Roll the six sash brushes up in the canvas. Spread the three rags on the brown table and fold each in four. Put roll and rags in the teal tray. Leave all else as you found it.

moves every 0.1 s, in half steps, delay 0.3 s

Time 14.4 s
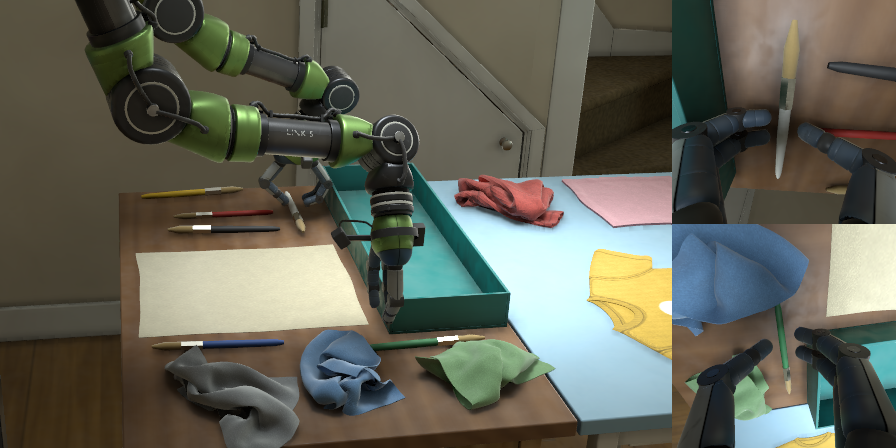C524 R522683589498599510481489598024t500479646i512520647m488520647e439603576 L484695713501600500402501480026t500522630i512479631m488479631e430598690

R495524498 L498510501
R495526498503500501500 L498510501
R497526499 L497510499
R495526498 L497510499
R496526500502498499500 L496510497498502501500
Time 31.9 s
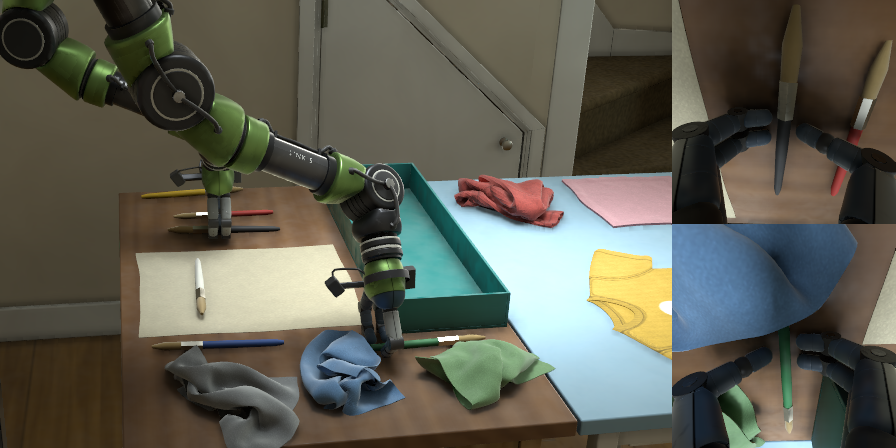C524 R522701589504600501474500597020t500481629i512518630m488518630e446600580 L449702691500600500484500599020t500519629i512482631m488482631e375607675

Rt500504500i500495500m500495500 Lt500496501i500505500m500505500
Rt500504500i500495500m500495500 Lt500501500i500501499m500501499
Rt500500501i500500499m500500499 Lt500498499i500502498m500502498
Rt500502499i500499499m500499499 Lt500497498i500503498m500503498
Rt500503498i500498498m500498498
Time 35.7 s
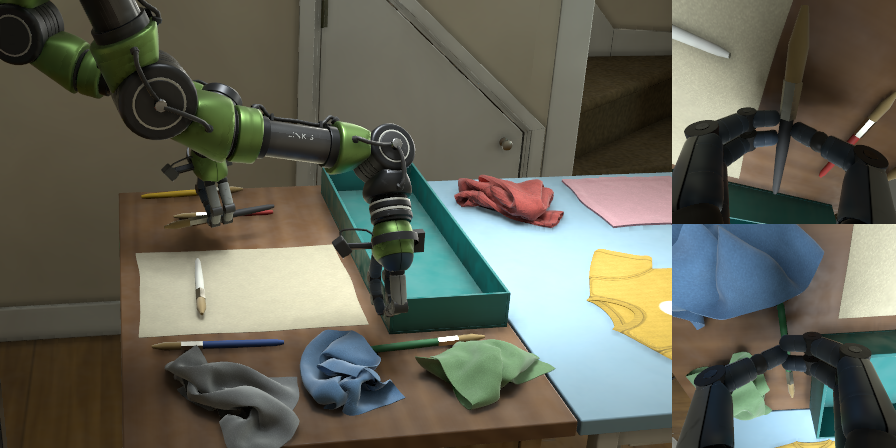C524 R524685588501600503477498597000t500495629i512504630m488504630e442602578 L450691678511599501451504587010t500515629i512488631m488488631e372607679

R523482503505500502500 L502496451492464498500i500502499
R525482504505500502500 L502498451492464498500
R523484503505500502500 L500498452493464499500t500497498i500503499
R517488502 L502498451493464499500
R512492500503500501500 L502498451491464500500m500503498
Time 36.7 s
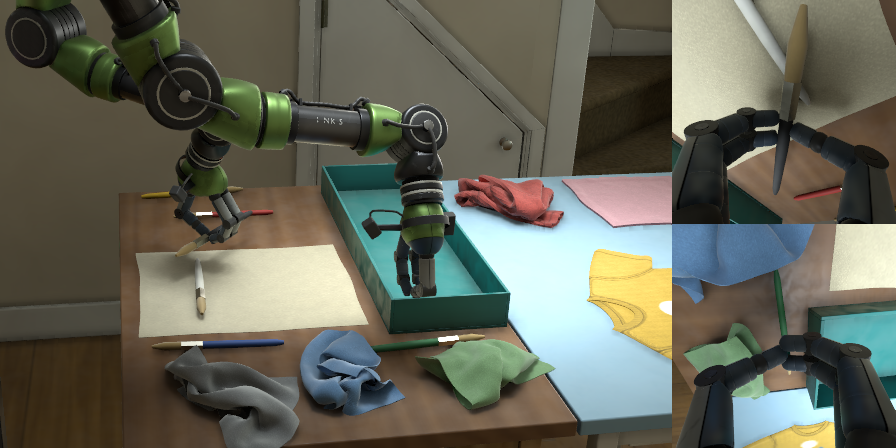C524 R532678589498600509478491597000t500495629i512504630m488504630e449599578 L451690656514599500412513546009t500514628i512488631m488488630e382608678

L502504451494464506500
L503506452494464506500t500498499
L503508452495464507500t500497499
L503510452495464507500t500498499
L503514452496464509500
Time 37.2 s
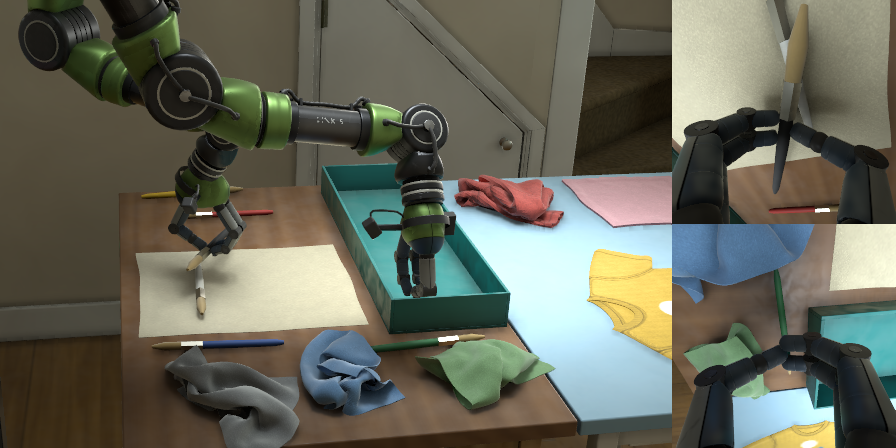C524 R532678589498600509478491597000t500495629i512504630m488504630e449599578 L452691644511599499402511519010t500514628i512488631m488488631e388608676

L502520455498464508500
L502524462499468510500
L500526472500474512500t500497498m500503498
L500522484500484509500t500496498i500503499
L501512493500492504500
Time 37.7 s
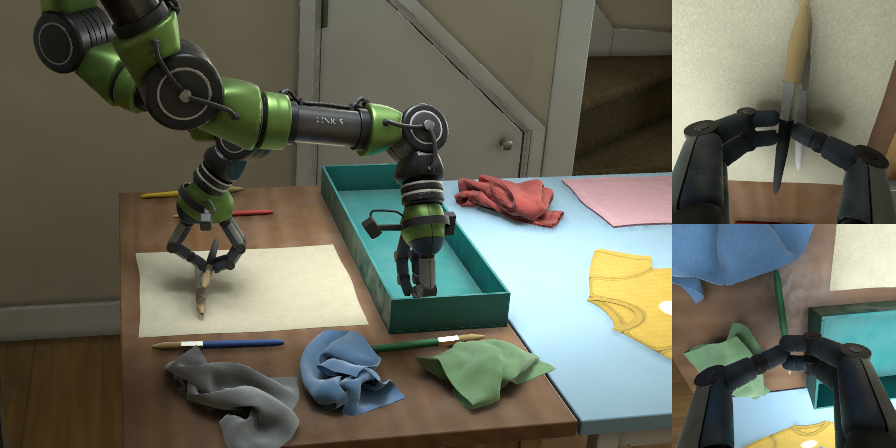C524 R532678589498600509478491597000t500495629i512504630m488504630e449599578 L452694635506600499400506493010t500515629i512488631m488488631e394608673

hold
hold
hold
Lt500498499i500502499
hold
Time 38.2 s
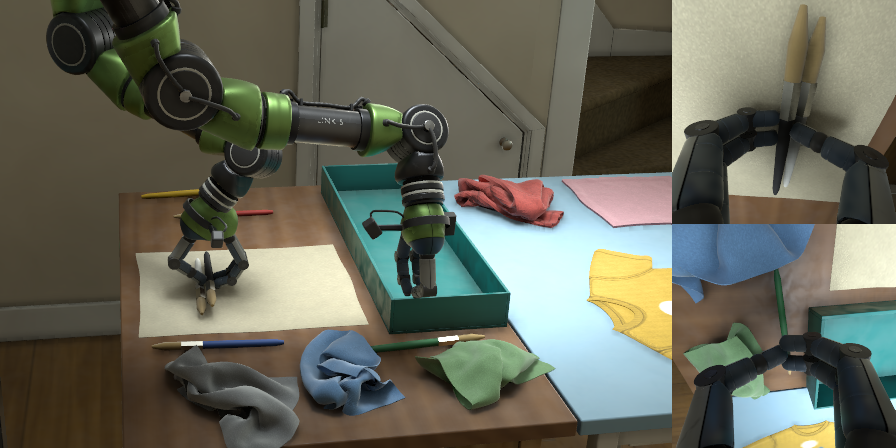C524 R532678589498600509478491597000t500495629i512504630m488504630e449599578 L453698631500600500402500481009t500514628i512488631m488488631e399608670

R499498503 Lm500502499
hold
hold
hold
hold
hold
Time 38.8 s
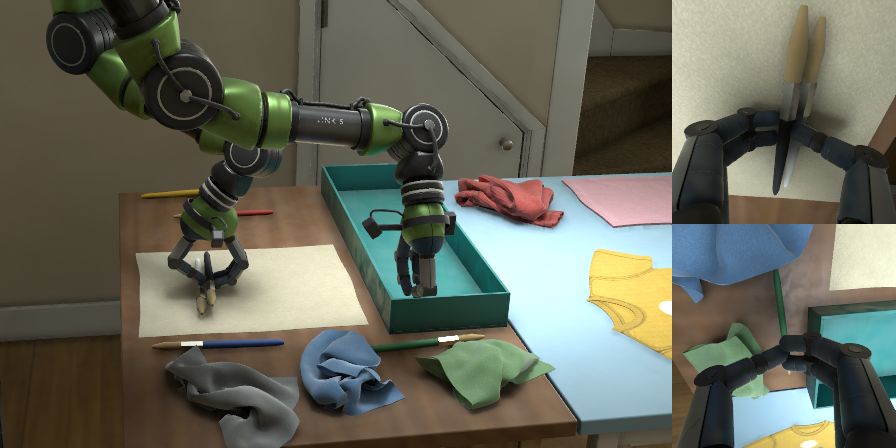C524 R532678590498600509478491597000t500495629i512504630m488504630e449599578 L453698631500600500402500481010t500514628i512488631m488488631e399608670

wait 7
Lt500499500i500501500
Lt500499500i500501500m500501500
Lt500501500i500499500m500499500
Lt500503500i500497500m500497500
Lt500504500i500496500m500496500
Lt500504500i500495500m500495500
Lt500504500
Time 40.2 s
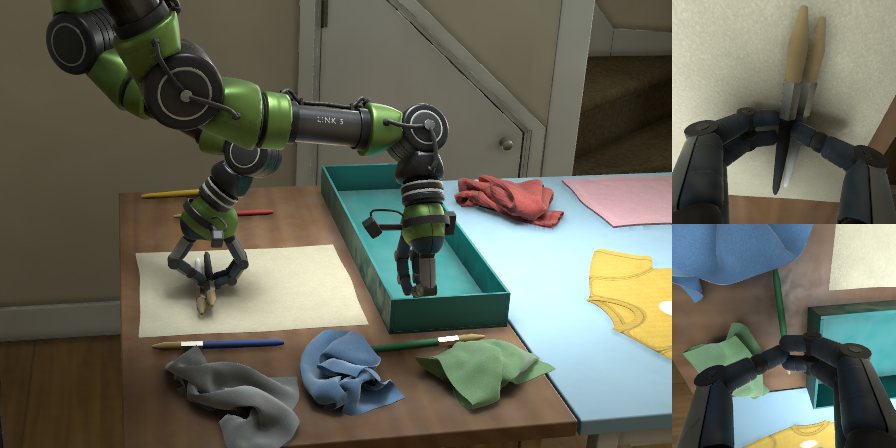C524 R532678590498600509478491597000t500495629i512504630m488504630e449599578 L453698631500600500402500481012t500516629i512487631m488487631e399608670

hold
Lt500503500
hold
hold
hold
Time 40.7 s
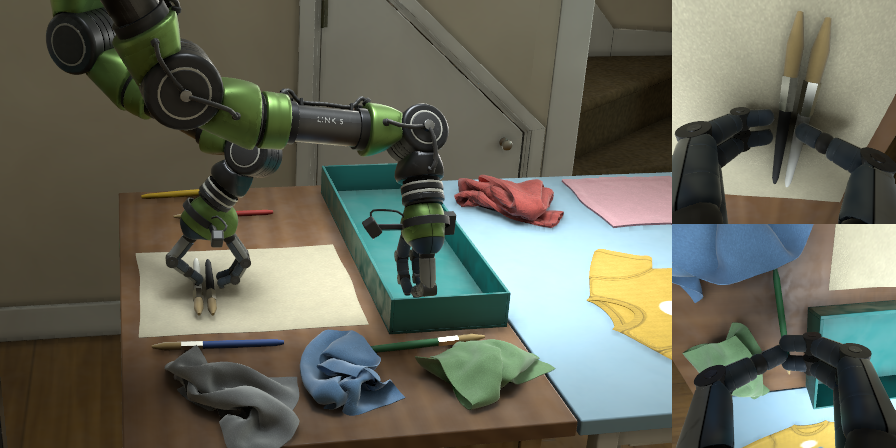C524 R532678590498600509478491597000t500495629i512504630m488504630e449599578 L453698631500600500402500481021t500520628i512482631m488482631e399608670

hold
hold
Lt500499500
hold
Rt500498503i500502503m500502503
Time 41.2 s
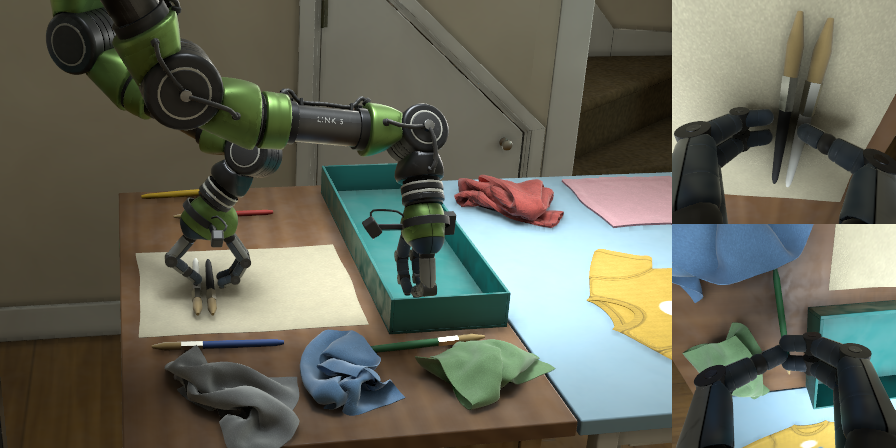C524 R532678590498600509478491597000t500495629i512504630m488504630e449599578 L453698631500600500402500481023t500522628i512481631m488481631e399608670

Rt500481514i500518513m500518513
Rt500457520i500544519m500544519
Rt500444513i500553515m500561512
Rt500452502i500544504m500551502 Lt500500501
Rt500472497i500526497
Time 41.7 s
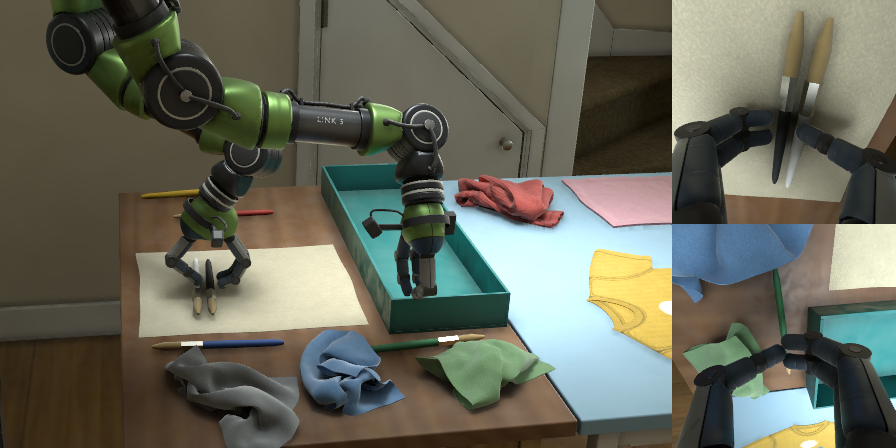C524 R532678590498600509478491597014t500484639i512515640m488514640e449599578 L453698631500600500402500481022t500521628i512481631m488481631e399608670

Ri500517496
Rt500494498m500504499
Rt500497499i500504499m500500499
Rt500508499i500491499m500490500 L497490506500502496500
Rt500512500i500489499m500488500 L496476514499508489500
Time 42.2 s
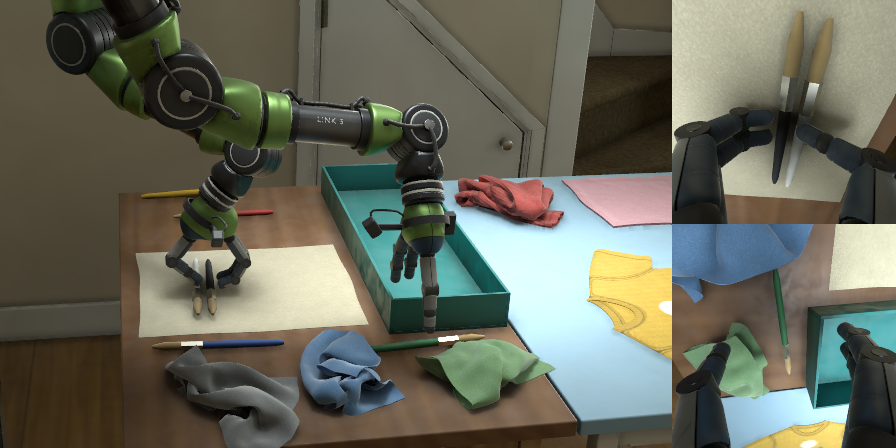C524 R532678590498600509478491597126t500428646i512571648m488573647e449599578 L453698631500600500402500481022t500520629i512481631m488481631e399608670

R500498500t500511500i500490499m500488500 L492466527496518484500i500499500m500499500
R500496500502500499500t500511500i500489500m500489500 L491464542497528483500t500499500i500499499
R501496502t500511500i500488500m500489500 L491470553500534484500
R501496502t500511500i500488500m500488500 L492474559504536486500t500500501
R503496501501500502500t500511500i500488500m500488500 L493480561505536488500
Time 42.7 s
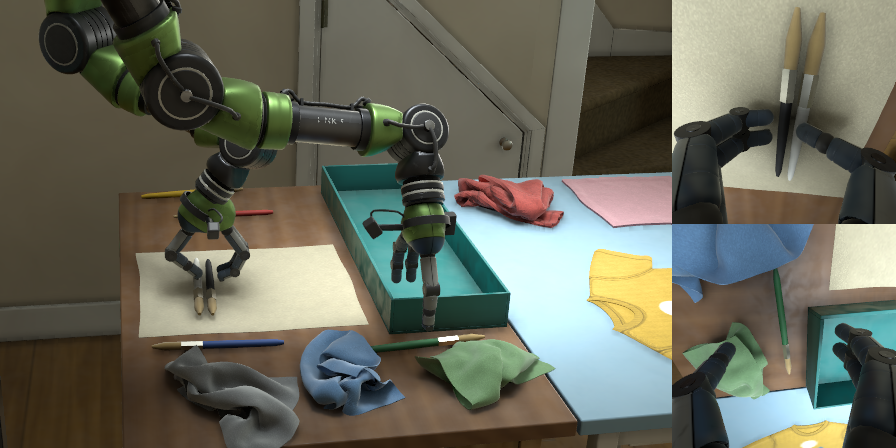C524 R533678590498600509478491597105t500438646i512561647m488560647e449599578 L452694634507600498401506488022t500521629i512481631m488481631e391608674

Rt500511500i500488500m500488500 L493482561508538489500
R502496499503502501500t500511500i500488500m500488500 L494486563508538489500
R500496500t500511500i500488500m500488500 L491488562510538490500
R501496502t500512500i500488500m500488500 L492488564511536491500
R501496502t500512500i500488500m500488500 L492488564512536493500
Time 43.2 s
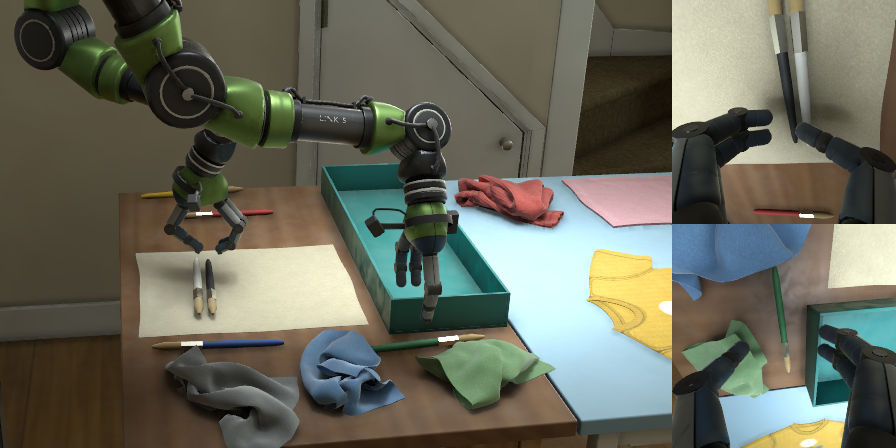C524 R533678590497599510478490597069t500456646i512542647m488542647e450598578 L451689647516599497403516517023t500520630i512481631m488481631e381608678

R501496502502500499500t500512500i500488500m500488500 L493490566511536496500
R503496501t500506500i500496500m500496500 L495492565511536496500
R502496499503500501500t500505499i500496499m500496499 L495494565512536498500
R502496499t500505500i500496500m500495500 L495494565513536499500
Rt500503499i500498499m500498499 L493494566514536501500
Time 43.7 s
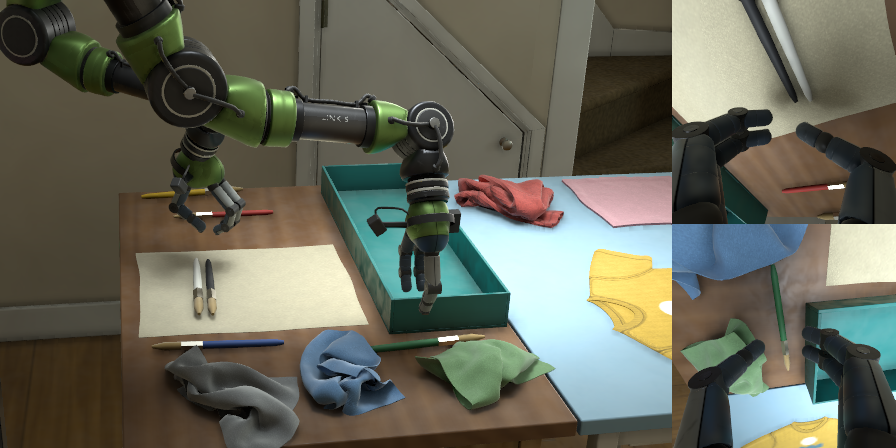C524 R534677590498599511478489597034t500473646i512524647m488524647e451598578 L450686662521598499413519545023t500520630i512481631m488481631e373607680

R500498500t500506498i500496499m500496499 L494494567513536502500
R503496501502500499500t500501500i500499500m500499500 L495494569514536504500
Rt500503500i500498500m500497500 L494496570513538507500
R503496501503500501500t500500501i500499501m500500501 L495498569511538508500
R502496499t500502500i500499500m500499500 L495498572509536508500
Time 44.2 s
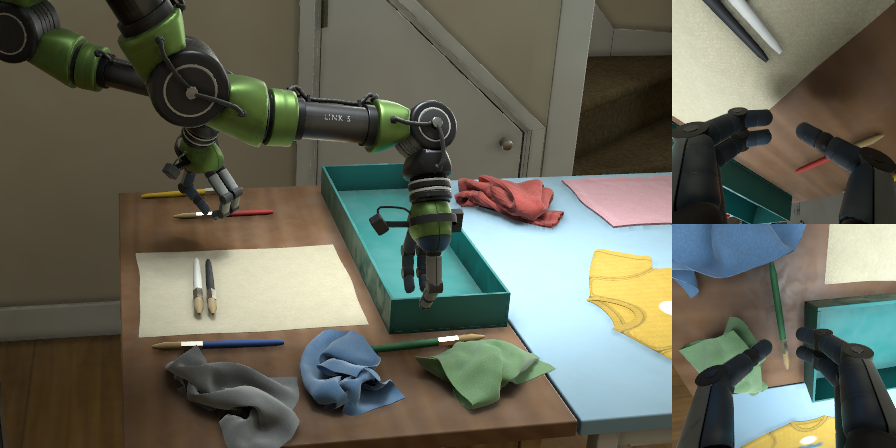C524 R535677590497599512478488597023t500480644i512520646m488520646e452598578 L449685677520598501429514569023t500520630i512481631m488481631e368606678

R502496499t500499500i500501500m500501500 L495498572508536509500
R502496499i500499500 L495500572506536510500
R501496502502502499500 L496502574506538510500
R501496502i500499500 L495506576505538513500
R502496499503500501500 L495510569502534515500
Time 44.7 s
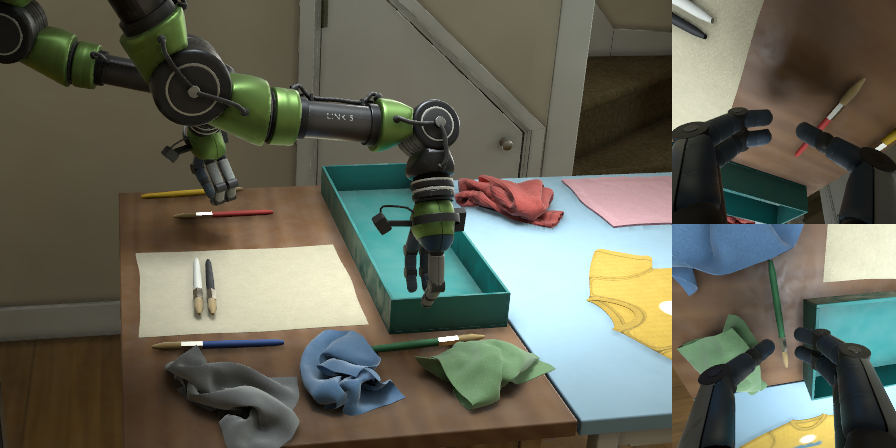C524 R535676590497599513479486597022t500481645i512520646m488519646e452597578 L448685693514599502451505587023t500520630i512481631m488481631e366606674

R502496499 L497516557498526517500
R502496499 L500514537498516513500
R503496501502500499500
L498502505
R500496500 L497500499500500500500
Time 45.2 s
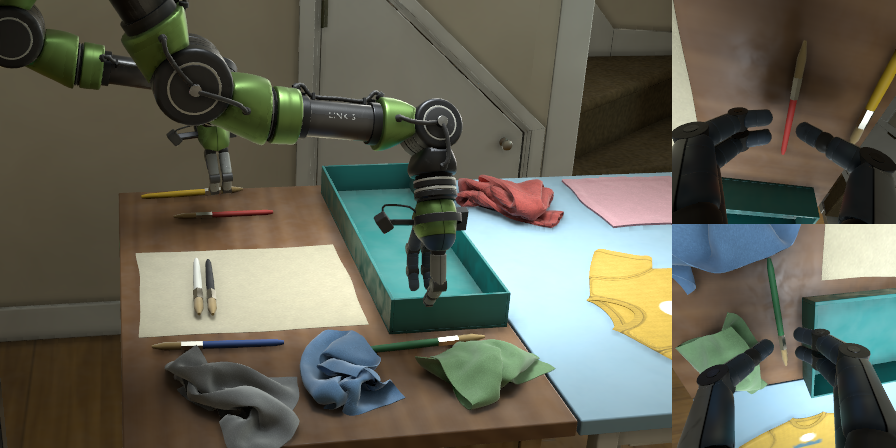C524 R536676590497599515479485597022t500480645i512519646m488519646e453597578 L447687708503600500475500597023t500520630i512481631m488481631e371607670

R500496500503500501500
hold
R503496501
hold
R500496500
